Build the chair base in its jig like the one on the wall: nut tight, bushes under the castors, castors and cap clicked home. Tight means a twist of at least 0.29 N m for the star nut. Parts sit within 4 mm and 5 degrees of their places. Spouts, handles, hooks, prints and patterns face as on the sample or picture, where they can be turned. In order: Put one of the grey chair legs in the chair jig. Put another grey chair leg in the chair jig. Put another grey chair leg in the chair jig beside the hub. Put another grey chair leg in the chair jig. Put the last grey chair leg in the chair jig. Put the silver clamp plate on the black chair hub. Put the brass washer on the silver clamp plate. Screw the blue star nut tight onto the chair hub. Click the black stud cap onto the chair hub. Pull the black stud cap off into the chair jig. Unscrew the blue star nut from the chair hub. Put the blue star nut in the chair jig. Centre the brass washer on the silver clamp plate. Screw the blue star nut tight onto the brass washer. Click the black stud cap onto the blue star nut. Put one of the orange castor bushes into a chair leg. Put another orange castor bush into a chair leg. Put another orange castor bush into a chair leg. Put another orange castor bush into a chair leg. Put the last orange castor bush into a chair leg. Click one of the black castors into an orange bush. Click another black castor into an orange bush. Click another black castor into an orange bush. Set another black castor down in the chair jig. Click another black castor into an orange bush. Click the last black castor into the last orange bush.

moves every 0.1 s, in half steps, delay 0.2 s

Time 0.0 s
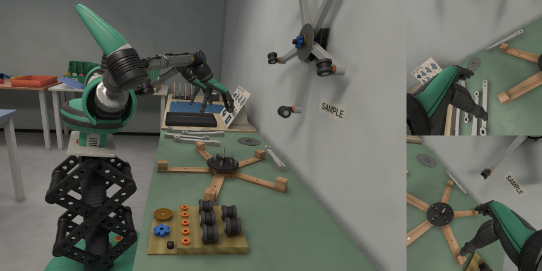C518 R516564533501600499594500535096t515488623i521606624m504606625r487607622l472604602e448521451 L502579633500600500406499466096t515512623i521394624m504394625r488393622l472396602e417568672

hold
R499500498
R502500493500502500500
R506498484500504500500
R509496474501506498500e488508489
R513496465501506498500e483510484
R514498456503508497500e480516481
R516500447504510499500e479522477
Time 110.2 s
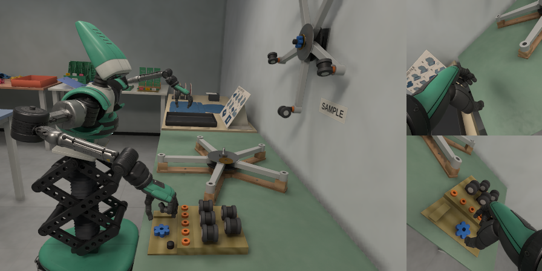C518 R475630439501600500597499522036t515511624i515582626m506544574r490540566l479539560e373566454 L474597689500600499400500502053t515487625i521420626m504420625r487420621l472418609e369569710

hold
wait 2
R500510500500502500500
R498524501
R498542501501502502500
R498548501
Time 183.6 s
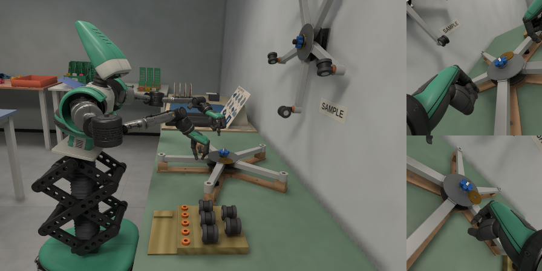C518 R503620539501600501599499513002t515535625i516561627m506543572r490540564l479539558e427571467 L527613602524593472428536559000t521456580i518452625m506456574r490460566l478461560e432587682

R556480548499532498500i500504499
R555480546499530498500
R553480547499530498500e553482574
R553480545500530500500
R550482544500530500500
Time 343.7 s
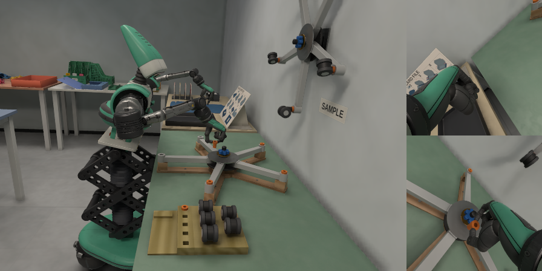C518 R520611561500600500594500534010t517529607i518564608m506545563r490543556l478542551e438571490 L514597723499600499400499503000t521456580i518452625m506456574r490460566l478461560e410569745

R477500613502462499500
R474498612502462499500
R472498612502462499500
R472498610502464499500
R470500611502464499500e575488557
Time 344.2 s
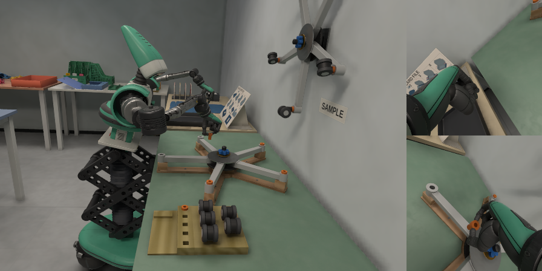C518 R515611590500600500577500564010t517529607i518564608m506545563r490543556l478542551e458570497 L514597723499600499400499503000t521456580i518452625m506456574r490460566l478461560e410569745

R470502611500464500500e576488567
R472506610500464500500e574492574
R473516606502466499500e566502576
R478528590502472499500
R484538567502478499500
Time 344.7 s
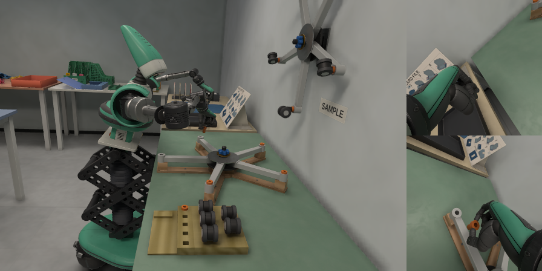C518 R508611619499600500553500585010t517529607i518564608m506545563r490543556l478542551e478567513 L514598723499600499400499503000t521456580i518452625m506456574r490460566l478461560e410569745

R490538536502488499500
R495528512
R500516500
hold
hold
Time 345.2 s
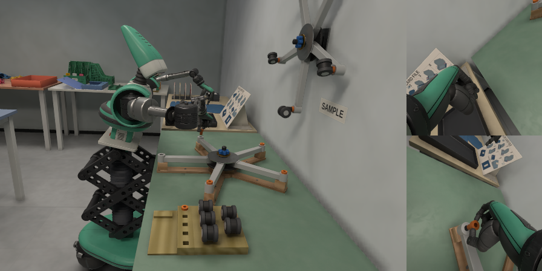C518 R505619631500600501541499591010t517529607i518564608m506545563r490543556l478542551e487571524 L514597723499600499400499503000t521456580i518452625m506456574r490460566l478461560e410569745

hold
hold
R498502499499500498500
R496504499501500496500
R496504499500500494500
R496504501
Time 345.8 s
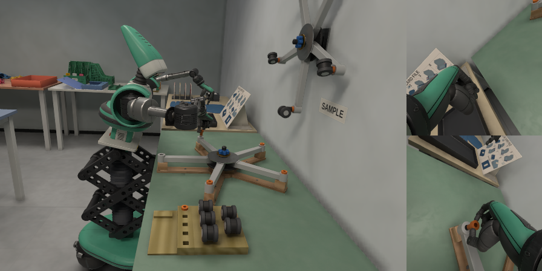C518 R505620631501600501541499591010t517529607i518564608m506545563r490543556l478542551e487571524 L514597723499600499400499503000t521456580i518452625m506456574r490460566l478461560e410569745

R498508501
R498510501
R500510500
R500510500
hold
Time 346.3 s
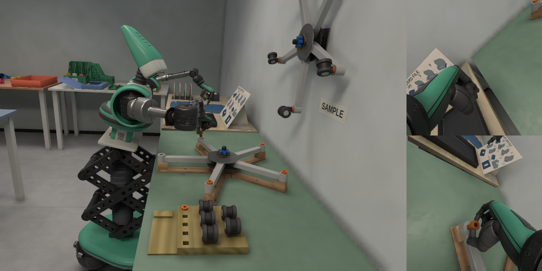C518 R505622631503600501541498591010t517529607i518564608m506545563r490543556l478542551e487572524 L514597723499600499400499503000t521456580i518452625m506456574r490460566l478461560e410569745

hold
hold
R499500498t500505498i501492496
R500498500t500502500i500497499
Rt500499500i500501500
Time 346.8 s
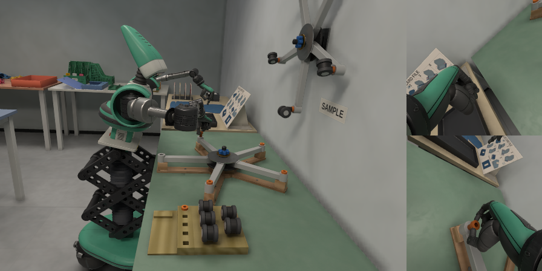C518 R505623631503600501541497591010t517530606i518564608m506545563r490543556l478542551e487573524 L514597723499600499400499503000t521456580i518452625m506456574r490460566l478461560e410569745

R500498500t500498500i500501500
R501492498t500497500i500502500
R501486498499500502500t500497500i500502500
R501484498499500504500t499497500i499503500
R502486499500500506500i499503500m500499504r500498504l500498503
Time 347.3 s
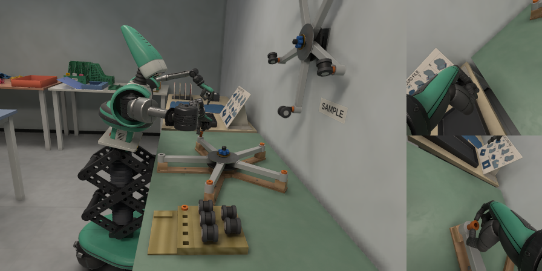C518 R505622631503600501541498591014t517527606i517566608m506545563r490543556l478542551e487572524 L514597723499600499400499503000t521456580i518452625m506456574r490460566l478461560e410569745

Rt500499500m500498507r500499504l500499503
R500496500m500498507r500498507l501498505
Rm500500506l501499503
Rm500501505r500500503
Rt500503500i500497499r500500504l501499504
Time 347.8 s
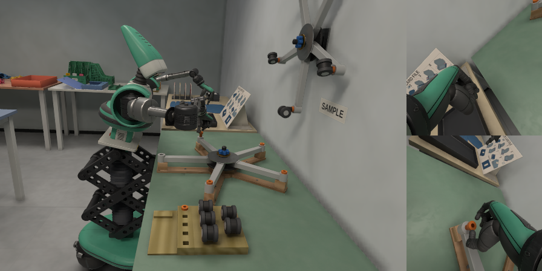C518 R505620631500600501541499591017t517524606i517569608m506543569r490541560l478541554e487571524 L514597723499600499400499503000t521456580i518452625m506456574r490460566l478461560e410569745

Rt501508500i501495499
Rt500510500i500495500
Ri500495500l500500501
Rt500499500i501495500
Rt500498500i500495500
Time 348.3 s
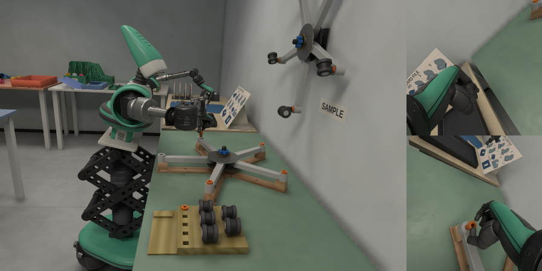C518 R505620631500600501541499591006t517533606i518565608m507543574r490541566l479539560e487571524 L514597723499600499400499503000t521456580i518452625m506456574r490460566l478461560e410569745

R500502500t500499500i500497500
R500508500t500503500
R498514501t501506497i501494497m500500499r500500499l500500499
R498518501t500501500i500499500m500500501l501500500
R499524498t500503499i500497499m500500499l500500499e500504500
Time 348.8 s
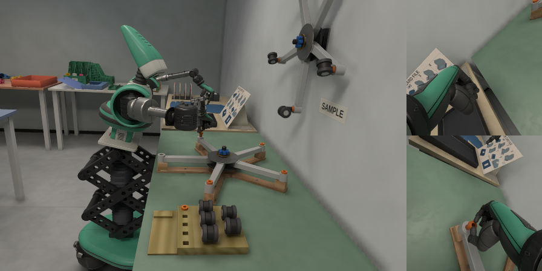C518 R505620631500600501541499591004t517533606i518560608m507543574r490541566l479539560e487572524 L514597723499600499400499503000t521456580i518452625m506456574r490460566l478461560e410569745

R499528498t501508497i501493498m500500497r500500497l501501498
R499532498t501510496i501491497l501500497
R499532496t501506498i501496499m500500497r500500497l501501497
R501532496t501502500i500499501m500500497r500500497
Rt500500501i499501502m500500497l500500498
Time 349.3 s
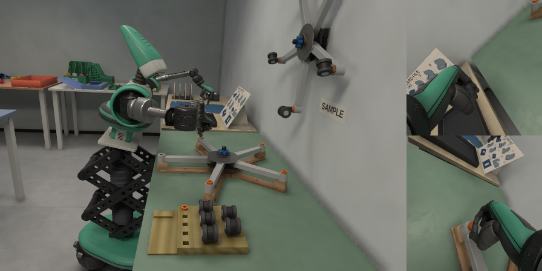C518 R505624631500600502541498591000t518541602i520552603m507543571r490541563l479539557e487573524 L513597723499600499400499503000t521456580i518452625m506456574r490460566l478461560e410569745

Rt500498502i499502503m500500497r500500497l500500498
Rt500497503i499503504m500500497l500500498
Ri499504504r500501498l500501498
R499516496t500496503i499505504m500501500l500501500
R499520498m500500502r500501501l500500501
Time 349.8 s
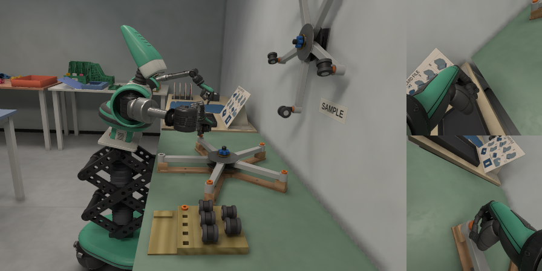C518 R505626631500600502541498591000t518541602i520553603m507544566r490540559l479540553e487574524 L513597723499600499400499503000t521456580i518452625m506456574r490460566l478461560e410569745

R499522498m500500503r500500502l500500502
R499524498t500496503m500500503r500500503l501499502
R499524498m500500503l501499502
Ri499505505r500499502l501499502
R499524498
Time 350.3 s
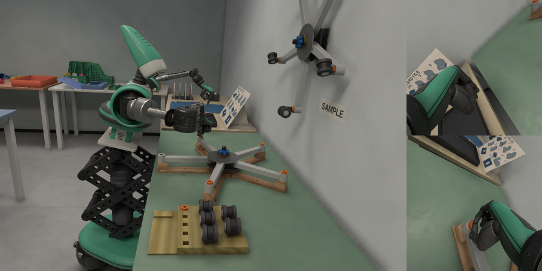C518 R505626631500600502542498591000t518540602i520553603m507544569r490541561l478540555e487574524 L513597723499600499400499503000t521456580i518452625m506456574r490460566l478461560e410569745

Rm499500501r500500501l500500501
Rr500500501
R499522498m500500501l500500501
R499512498m500500501
R499498498
R499470498
R499442498
R500430500t499498501i499502501m500500502r500500502l500500502e499462502
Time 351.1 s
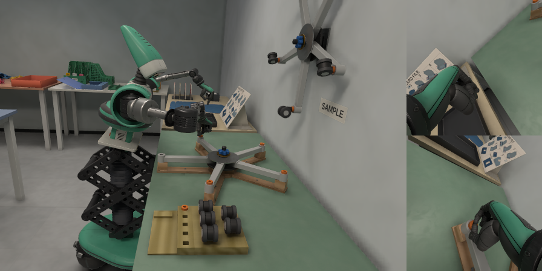C518 R505626631500600501542499591000t518538604i520554604m506543572r490540564l479539558e487574524 L514597723499600499400499503000t521456580i518452625m506456574r490460566l478461560e410569745

R498438501
R498456501m500500502r500500502
R500474500
R502488499
hold
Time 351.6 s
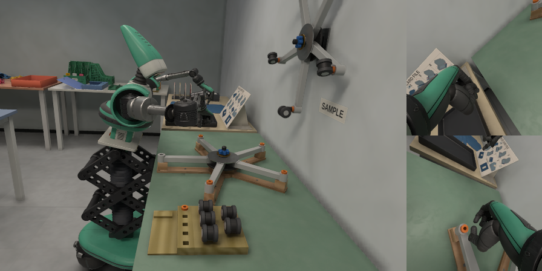C518 R505612631500600501541499591001t517535606i518559608m506543574r490540566l478539559e486567524 L514597723499600499400499503000t521456580i518452625m506456574r490460566l478461560e410569745

hold
hold
B495496500
B487489500
R497498497 B478481500
B470474500
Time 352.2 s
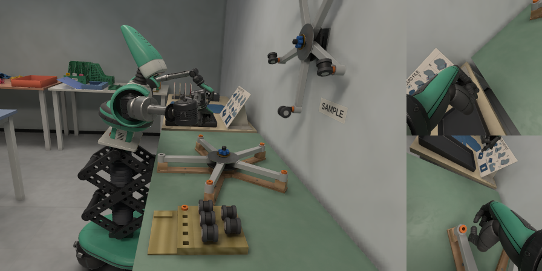C518 R505611630500600501541499591001t517535606i518559608m506543574r490540566l478539560e486567524 L514598723499600499400499503000t521456580i518452625m506456574r490460566l478461560e409569744

B462468500
B457464500
B455462500
B455462500
B456463500
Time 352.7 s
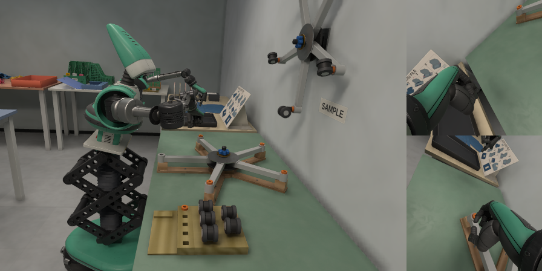C518 R490611615500600501541499591001t517535606i518559608m506543574r490540566l478539560e471567509 L499597708499600499400499503000t521456580i518452625m506456574r490460566l478461560e394569730

B459466500
B465470500
B472476500
B481483500
B490492500
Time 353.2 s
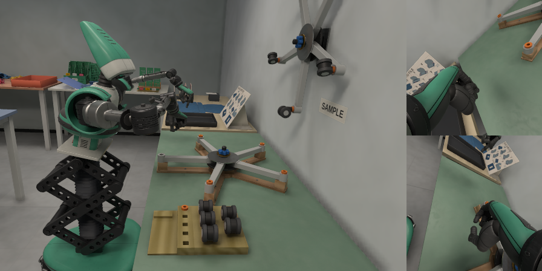C518 R469610595500600501541499591001t517535606i518559608m506543574r490540566l478539560e451567489 L478597688500600499400500503000t521456580i518452625m506456574r490460566l478461560e374569710

hold
hold
hold
hold
hold
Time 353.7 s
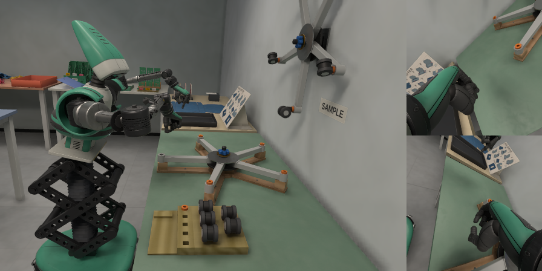C518 R465611591500600501541499591001t517535606i518559608m506543574r490540566l478539560e446567484 L473597683499600499400499503000t521456580i518452625m506456574r490460566l478461560e370569705

hold
hold
R504502486500498500500t500499501i500501500
R507504467500496500500t500493501i499507500
R514508435500494500500t500488500i499512499
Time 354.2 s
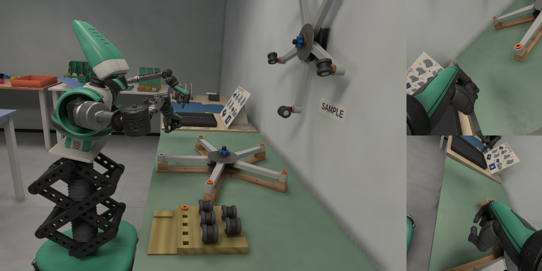C518 R465611591500600501541499591001t517535606i518559608m506543574r490540566l478539560e446567484 L474597684499600499400499503000t521456580i518452625m506456574r490460566l478461560e370569705

R520510413500490500500t500489500i499511500
R524514397500488500500i499506500
R525514393500488500500
R525514393498488501500e432508439
R527514392498486501500e432504445
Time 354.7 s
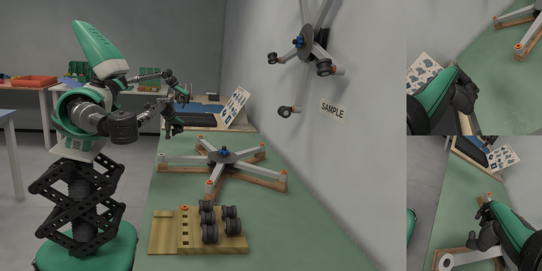C518 R469613574500600501535499594020t517522607i517571608m506543574r490540566l478539560e436571471 L474597684499600499400499503000t521456580i518452625m506456574r490460566l478461560e370569705

R527516392498486501500
R526516390500488500500
R524514391500488500500
R524514391498486501500
R527514392498486501500
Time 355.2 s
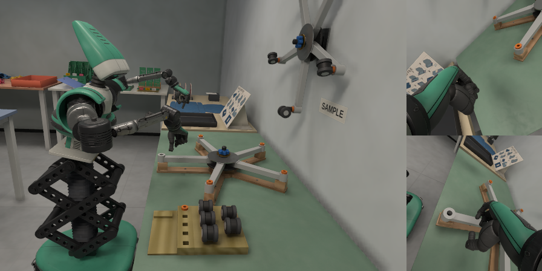C518 R475617546500600501525499597021t517522607i517572608m506543574r490540566l478539560e419573457 L474597684499600499400499503000t521456580i518452625m506456574r490460566l478461560e370569705

R527516394498486501500
R527516392500486500500
R527514392500488500500
R525514393498488501500
R525514393498486501500
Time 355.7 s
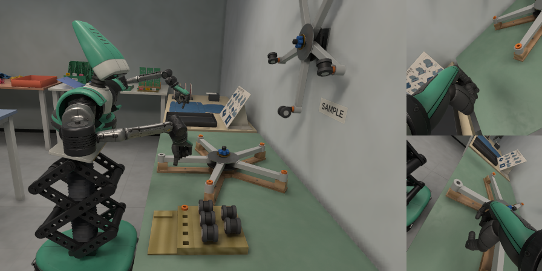C518 R481621518500600500513500599021t517522607i517572608m506543574r490540566l478539560e409574453 L474597684499600499400499503000t521456580i518452625m506456574r490460566l478461560e370569705

R527516392498486501500e509498504
R527514392498488501500e516494506
R525516393498488499500
R523520395500488500500
R522522410500488500500
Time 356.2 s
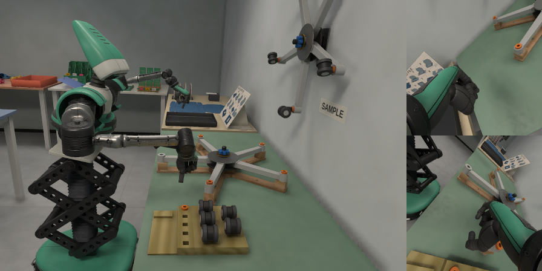C518 R487625490500600500502500600021t517522607i517572608m506543574r490540566l478539560e409574453 L474597684499600499400499503000t521456580i518452625m506456574r490460566l478461560e370569705

R518522426498490501500
R513520452
R507518475
R502512493
R499504498
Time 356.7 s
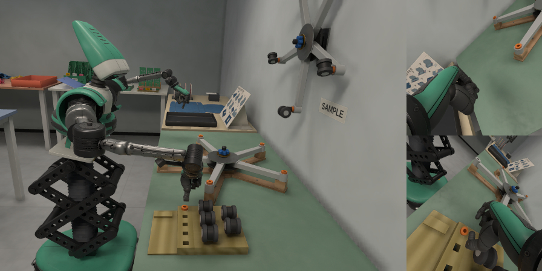C518 R492630469499600500494500600021t517522607i517572608m506543574r490540566l478539560e417576456 L474597683499600499400499503000t521456580i518452625m506456574r490460566l478461560e370569705

hold
hold
hold
R500512500
R499526498
R498542499500498500500
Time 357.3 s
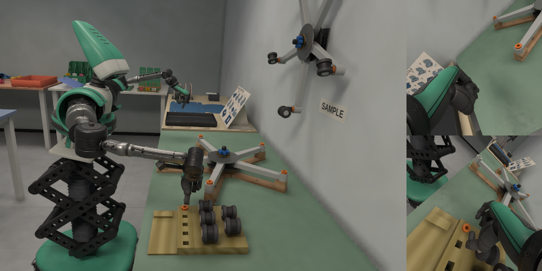C518 R492632468500600500494500600021t517522607i517572608m506543574r490540566l478539560e417576457 L474597684499600499400499503000t521456580i518452625m506456574r490460566l478461560e370569705

R498548501
R500542500
R500526500
R500512500
hold
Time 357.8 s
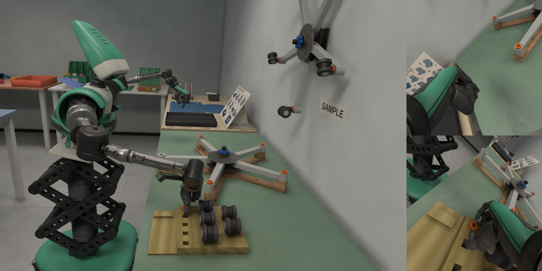C518 R492641468499600500493500600021t517522607i517572608m506543574r490540566l478539560e418579457 L474597684499600499400499503000t521456580i518452625m506456574r490460566l478461560e370569705

Rt499500500
hold
Rt500503500i500497500
Rt500505500i500495500
Ri500499500
hold
Ri500501499
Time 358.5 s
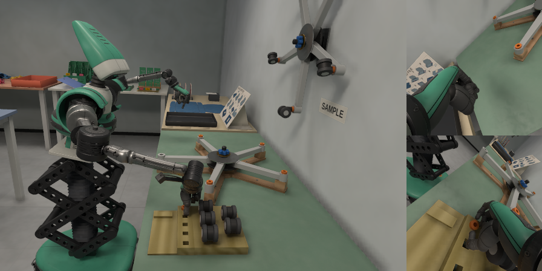C518 R492642468500600500493500600018t517524606i517571608m506543574r490540566l478539560e418580458 L473597684499600499400499503000t521456580i518452625m506456574r490460566l478461560e370569705

Rt501502500
hold
Rt501502500
hold
Rt500502500
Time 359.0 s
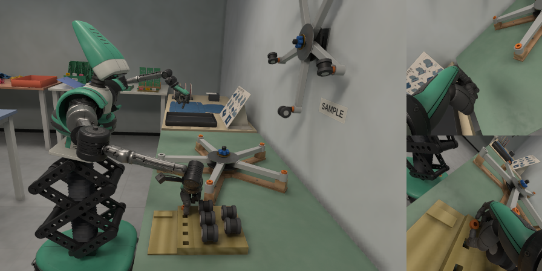C518 R492643468500600499493501600015t517528606i517572607m506543574r490540566l478539560e418580458 L474597684499600499400499503000t521456580i518452625m506456574r490460566l478461560e370569705

Rt500499500i500498500
Rt500502499i501494498m500500498r500500498l501500498
Rt500506498i501491497m500500497r500500497
Rt501507498m500500497l501500497
Rt501508498i502491497m500500497r500500497
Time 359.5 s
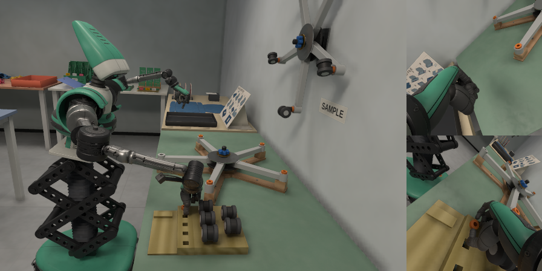C518 R492643468500600500493500600014t517528606i517571608m506544574r490540566l479539559e418580458 L474597684499600499400499503000t521456580i518452625m506456574r490460566l478461560e370569705

Rm500500497r500500497l501500497
Rm500500497r500500497
Rm500500497r500500497l500500498
R498498499m500500497r500500497l500500498
R498486499
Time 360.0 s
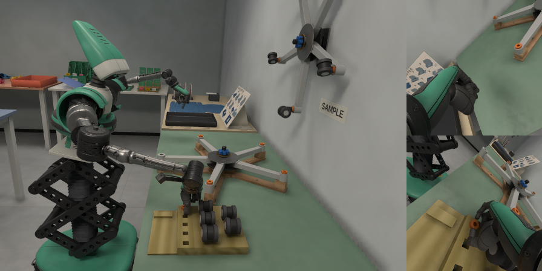C518 R492642468500600500493500600013t518529606i517571608m506544568r490540560l480539555e419580458 L474597684499600499400499503000t521456580i518452625m506456574r490460566l478461560e370569705

R498470501m500500497r500501498l500501498
R496448514t500507497i500494498
R489438532500498500500m500501498
R475448564500496500500t501508497i501493498r499501499l500501499
R466464589500494500500t501508497m500501499
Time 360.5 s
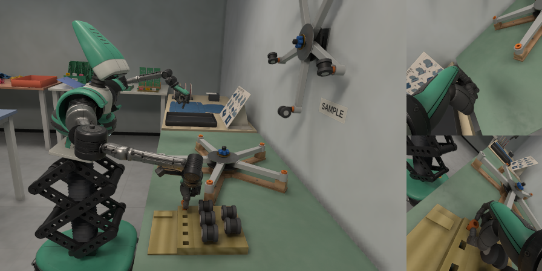C518 R491637468500600499493501600010t518530606i518566606m506544564r491541557l479540552e417578457 L474597683499600499400499503000t521456580i518452625m506456574r490460566l478461560e370569705

R460476604500492500500i501492497r499501499l500501499
R458480606500490500500r500501499
R458482606502492499500e486490494
R459484608502492501500e491490496
R459482608502492501500
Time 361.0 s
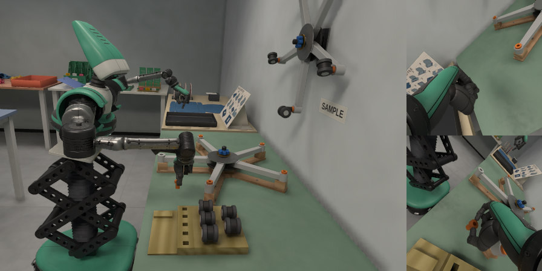C518 R483628490500600498487502599009t518531606i517566607m506545563r490542556l478541551e410576453 L474597684499600499400499503000t521456580i518452625m506456574r490460566l478461560e370569705

R456482607502492501500
R458482606502492499500
R458482606502492499500
R458484606500490500500
R458482606501492502500e541496519
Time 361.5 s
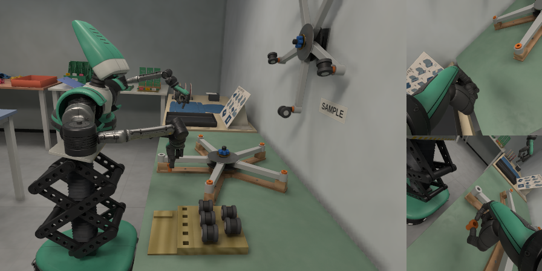C518 R472623520501600499479501598009t518531606i517566607m506545563r490542556l478541551e410574454 L474597684499600499400499503000t521456580i518452625m506456574r490460566l478461560e370569705

R458484606502492501500e547494524
R460486604502492499500
R464492592502492499500
R471498577502494499500
R480506552
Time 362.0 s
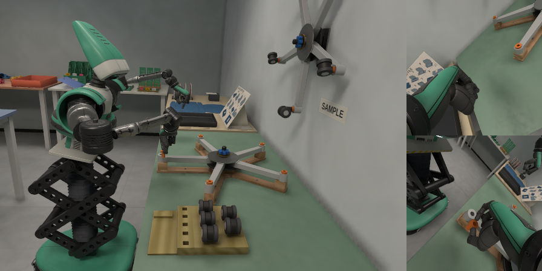C518 R462619547500600499472501596009t518531606i517566607m506545563r490542556l478541551e421574459 L474597684499600499400499503000t521456580i518452625m506456574r490460566l478461560e370569705

R488512529500498500500
hold
hold
R500500500502500499500
R500500500
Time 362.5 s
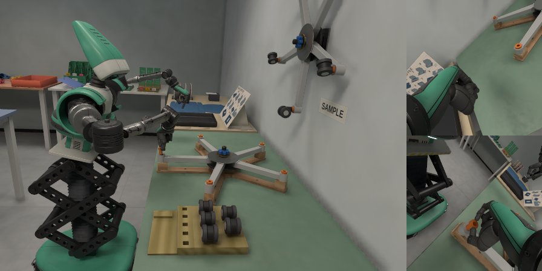C518 R458621557500600499469501595009t518531606i517566607m506545563r490542556l478541551e428575463 L474597684499600499400499503000t521456580i518452625m506456574r490460566l478461560e370569705

hold
hold
R501500498505500503500
R505500496509500504500
R505498496510500505500
R503500497507500504500
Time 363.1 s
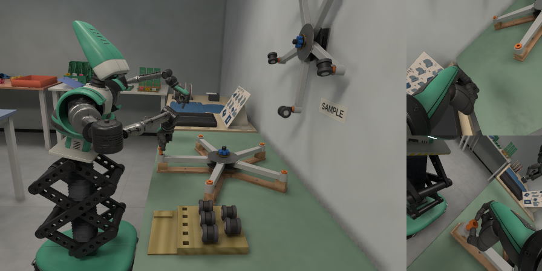C518 R459621557500600501469499595009t518531606i517566607m506545563r490542556l478541551e428575463 L474597684499600499400499503000t521456580i518452625m506456574r490460566l478461560e370569705

R502504499505500503500
R500508500
R500510500
R500510500t500509496i501492497r500501500
R500510500
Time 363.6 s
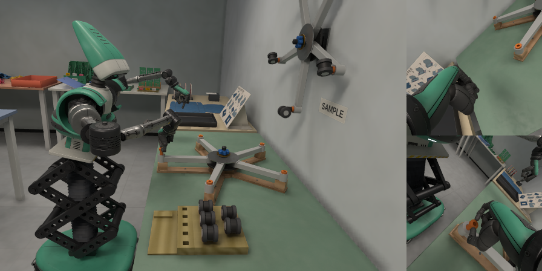C518 R459622557497600507469493595009t518531606i517566607m506545563r490542556l478541551e426577462 L474597684499600499400499503000t521456580i518452625m506456574r490460566l478461560e370569705

hold
hold
R498500499
R498494499
R499494498502500499500
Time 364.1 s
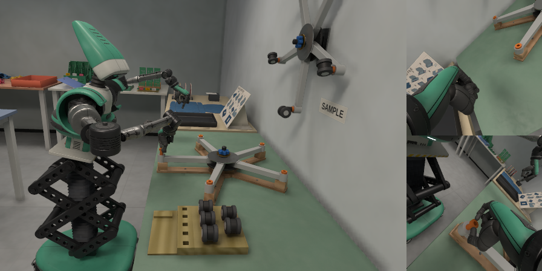C518 R460622557497600507469492595009t517532605i517567607m506545563r490543556l478541551e426577462 L473597684499600499400499503000t521456580i518452625m506456574r490460566l478461560e370569705

R500494500506500498500
R499496498510500499500
R498496499512500499500t501505498i501493497
R499498498510500499500t501502499i501496498
R499500498506500498500
